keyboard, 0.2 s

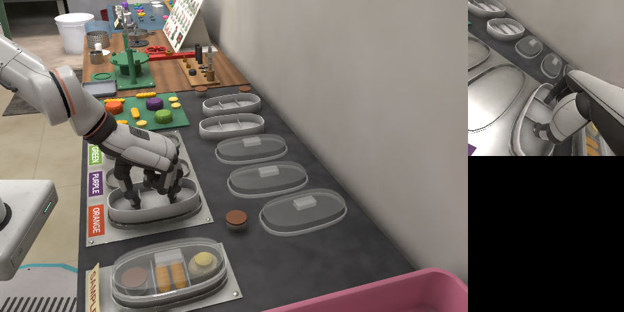R -164 525 668, 1 100 0, 95 -1 30, 36, tips 22 26 176, 22 103 178, 9 64 89, -15 61 79, -31 59 72. Base. Camera 563, 1 54 84, 100 -1 0

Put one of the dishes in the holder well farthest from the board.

> f8 s1 x15 thumb -1 -2 1 index -1 3 1
